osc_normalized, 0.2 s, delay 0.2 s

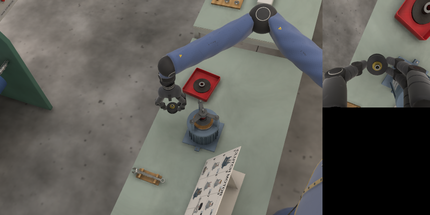R 894 -95 109, 0 0 -100, -82 -58 0, 48, tips 0 -35 176, 15 35 178, -15 36 178. Base. Camera 239 701 1700, 37 -40 -84, -83 -54 -11

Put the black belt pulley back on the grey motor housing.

[-0.037, 0.000, 0.131, 0.000, 0.000, 0.000, 0.56, 0.000, 0.000, 0.000, 0.000, 0.000, 0.000, 0.000, 0.000, 0.000, 0.000, 0.000, 0.000]
